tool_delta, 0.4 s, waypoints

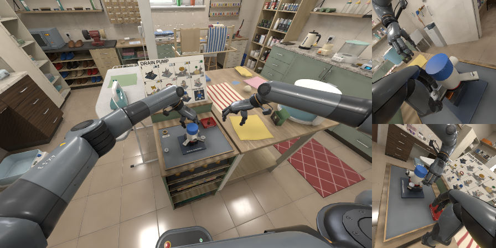R 248 454 470, -1 100 1, -89 -1 45, 70, tips 16 3 124, 27 90 125, 6 90 125, -13 40 67. L 17 519 488, 0 100 0, -99 0 11, 31, tips 17 -23 123, 26 -71 124, 6 -71 124, -13 -40 62. Base. Head -6 46. Camera 619, 0 71 70, 100 0 0

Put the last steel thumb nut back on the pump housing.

R500500500500500500499t500500500i500500500m500500500r500500500 L500502478500500500507t500504500i500497500m500497500r500500505 B500500500 E499500
